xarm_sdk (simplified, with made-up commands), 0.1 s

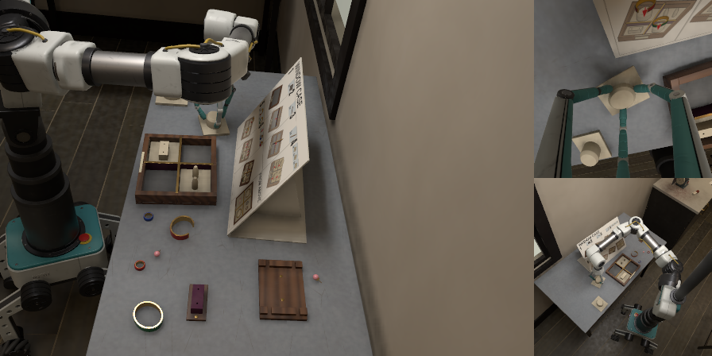R 517 -88 852, 0 0 -100, -92 -39 0, 47, tips 0 -29 200, 26 15 200, -26 16 200. Base. Camera 124 -1174 1707, 36 64 -68, 92 -38 12
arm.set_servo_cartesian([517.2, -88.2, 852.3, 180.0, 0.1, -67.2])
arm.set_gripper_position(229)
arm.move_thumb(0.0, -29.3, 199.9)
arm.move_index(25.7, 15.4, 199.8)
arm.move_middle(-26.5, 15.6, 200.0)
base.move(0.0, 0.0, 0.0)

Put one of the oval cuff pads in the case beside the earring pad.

arm.set_servo_cartesian([517.2, -88.2, 852.2, 180.0, 0.0, -67.3])
arm.set_gripper_position(149)
arm.move_thumb(0.0, -22.9, 198.0)
arm.move_index(17.9, 10.5, 197.8)
arm.move_middle(-15.5, 8.7, 197.0)
base.move(0.0, 0.1, 0.0)
